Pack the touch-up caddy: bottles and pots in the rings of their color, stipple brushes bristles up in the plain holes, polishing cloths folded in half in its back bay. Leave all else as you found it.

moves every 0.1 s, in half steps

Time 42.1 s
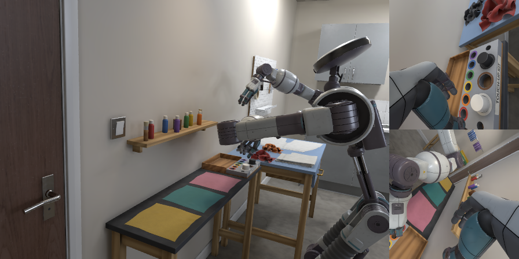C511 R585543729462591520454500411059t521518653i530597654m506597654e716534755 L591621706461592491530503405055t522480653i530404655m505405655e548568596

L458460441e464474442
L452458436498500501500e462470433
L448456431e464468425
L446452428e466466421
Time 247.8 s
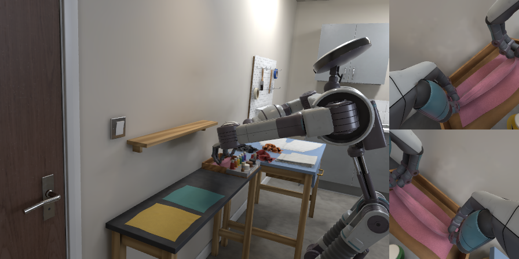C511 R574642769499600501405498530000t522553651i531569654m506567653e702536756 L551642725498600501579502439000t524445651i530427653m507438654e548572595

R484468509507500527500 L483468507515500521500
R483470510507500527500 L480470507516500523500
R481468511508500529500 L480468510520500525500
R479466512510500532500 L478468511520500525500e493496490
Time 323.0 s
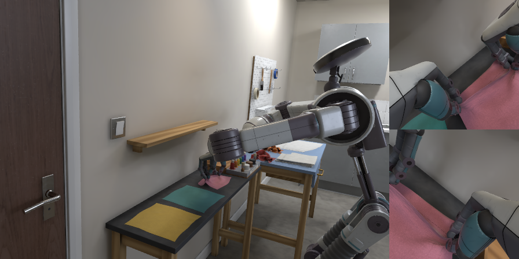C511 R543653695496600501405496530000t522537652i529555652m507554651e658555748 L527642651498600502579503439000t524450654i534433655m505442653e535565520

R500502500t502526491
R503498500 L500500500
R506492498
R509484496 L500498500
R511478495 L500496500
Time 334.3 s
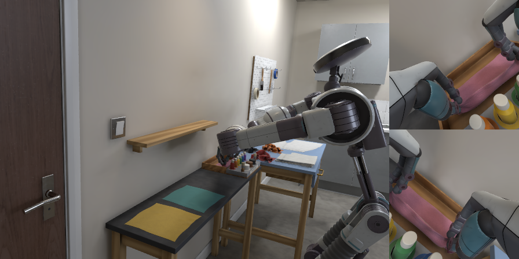C511 R578643765492600503405491530000t521538652i530556653m507554651e709538756 L558643722493600506579509439000t523449654i534434655m505442654e549578591

R498494501500500503500 L496492501502500503500
R494486502502500506500 L492486503503500505500
R491478504503500508500 L489478505506500508500
R486474508504500512500 L486474508507500510500
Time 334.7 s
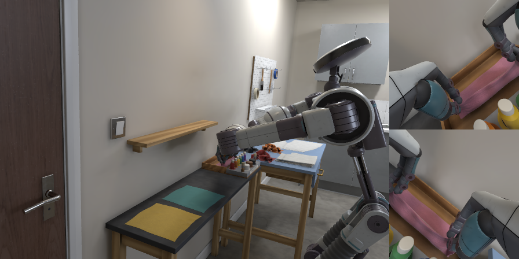C511 R577640766488599504406487530000t521538652i530556653m507554651e711538756 L556640722489599509578514440000t523449654i534434655m505442654e548578591

R481468511504500517500 L480468510509500513500
R478466513504500517500 L475466510510500515500
R475464513506500518500 L474466511510500515500e492482499
R473464514506500518500 L472466513510500515500
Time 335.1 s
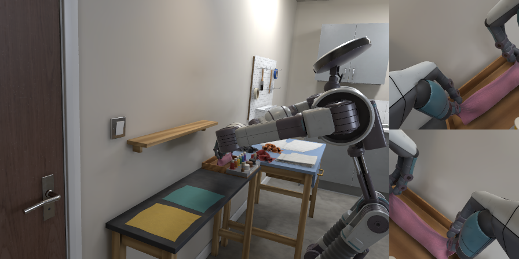C511 R571632769475597508408474530000t521538652i530556653m507554651e713539755 L551632725480597516576526441000t523449654i534434655m505442654e547575590

R473468514506500518500 L470466514512500516500
R473468517507500520500 L470468514512500516500
R470470516507500520500 L470470514512500516500
R470472516505500521500 L470472514512500516500
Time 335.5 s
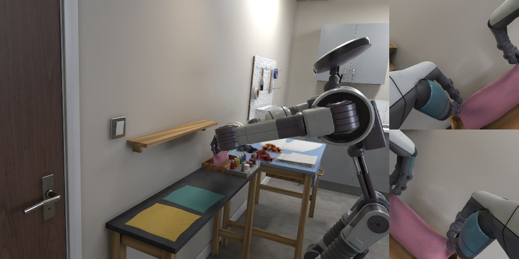C511 R565625772463592512412461528000t521538652i530556653m507554651e714543755 L544625729469592524573539444000t523449654i534434655m505442654e546573590

R473476514506500518500 L473478514513500515500e497492500
R479484512504500517500 L477484512512500513500
R483488510504500512500 L481488508508500511500
R489494505503500508500 L486494505505500507500
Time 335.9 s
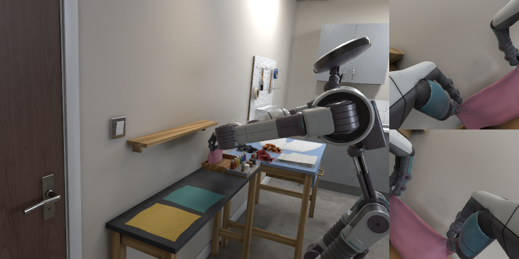C511 R560622775454588514416452527000t521538652i530556653m507554651e715548755 L539622731461587530569549447000t523449654i534434655m505442654e546572589

R492494503502500506500 L495498503502500503500
L498500501
hold
hold
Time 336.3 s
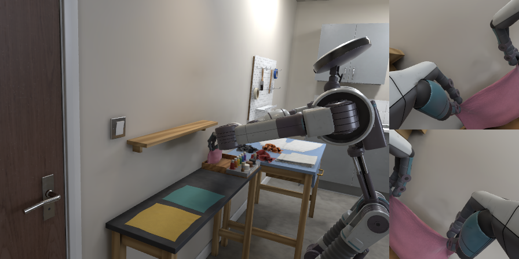C511 R560622775453587515417450526000t521538652i530556653m507554651e715549754 L539622731461587531569550447000t523449654i534434655m505442654e546573590

hold
hold
hold
hold
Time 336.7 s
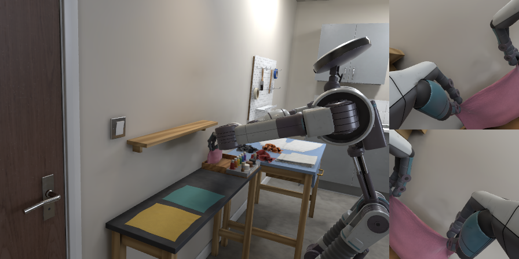C511 R560622775453587515417450526000t521538652i530556653m507554651e715549754 L539622731461587531569550447000t523449654i534434655m505442654e546572590

hold
hold
hold
hold
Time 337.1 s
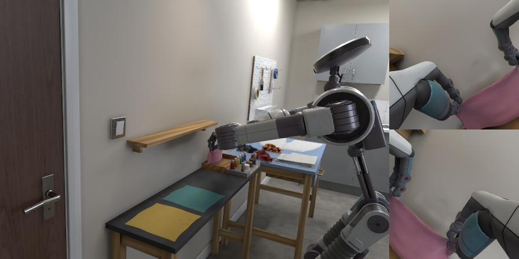C511 R560622775453587515417450526000t521538652i530556653m507554651e715549754 L539622731461587531569550447000t523449654i534434655m505442654e546573590

hold
hold
hold
R500508500 L502508499
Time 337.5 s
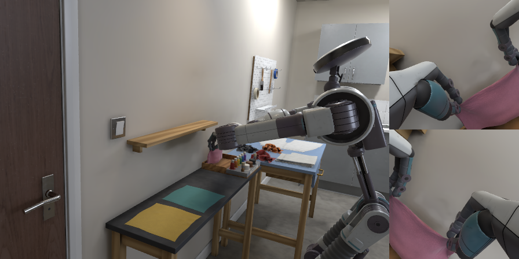C511 R560622775453587515417450526000t521538652i530556653m507554651e715549754 L539622731461587531569550447000t523449654i534434655m505442654e546573590

R502516499 L502516499
R507524495499500496500 L508524497498500497500
R513526494499500491500 L511524495495500493500
R517526490496500488500 L519526492493500490500e501504502
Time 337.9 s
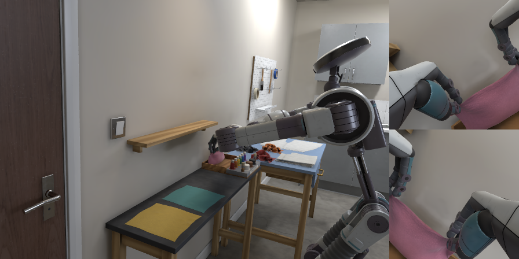C511 R561627774456589514416454527000t521538652i530556653m507554651e714550754 L541627730463588529570547446000t523449654i534434655m505442654e547575589

R523528488495500486500e495474503 L523528488491500487500e501502502
R525528487494500482500e492468503 L527528486490500485500e502502503
R528528487495500479500e488466504 L527528486487500485500
R528530485495500479500 L528528487486500483500
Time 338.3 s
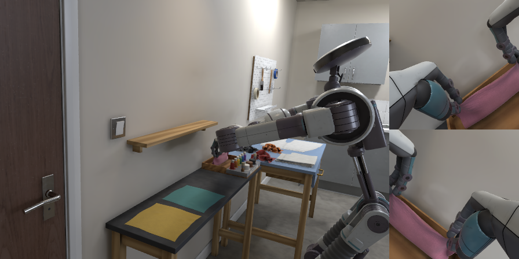C511 R567633771467594511411466529000t521538652i530556653m507554651e713544755 L547633727472594521574535442000t523449654i534434655m505441654e547575590

R528526485493500480500 L528526487487500482500
R527524486493500480500 L528524487488500484500
R524522485493500480500 L527522486490500485500
R524522485494500482500 L525522487490500485500
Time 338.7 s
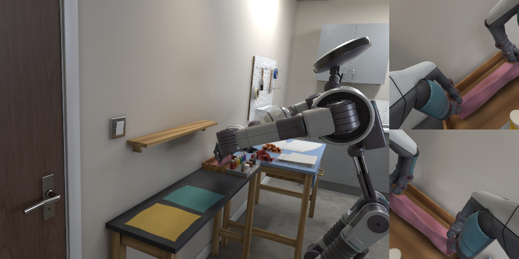C511 R573638768480598506407479530000t521538652i530556653m507554651e711540755 L553638724483598513577522440000t523449654i534434655m505441654e548577590

R522520487496500483500 L523520488491500487500
R520518490495500486500 L520518490490500490500
R517516493496500488500 L517514493491500491500e502498506
R512512496497500490500 L511510495493500490500e499496506
